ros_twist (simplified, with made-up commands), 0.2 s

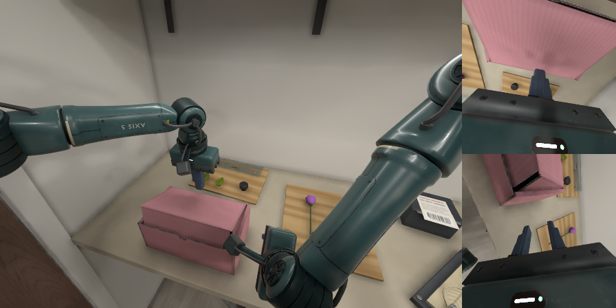R 385 -68 127, 71 4 -70, 69 -20 69, 34. L 536 97 178, 9 -2 -100, 28 96 0, 0. Base. Camera 118 2 548, 84 2 -54, 2 -100 0

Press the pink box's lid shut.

right_twist: {linear: {x: 0.071, y: -0.234, z: -0.020}, angular: {x: -0.10, y: -0.04, z: -0.11}}
right_gripper: {position: 0.034}
left_twist: {linear: {x: -0.213, y: 0.065, z: -0.009}, angular: {x: 0.00, y: 0.00, z: 0.00}}
left_gripper: {position: 0.000}
cmd_vel: {linear: {x: 0.000, y: 0.000}, angular: {z: 0.00}}
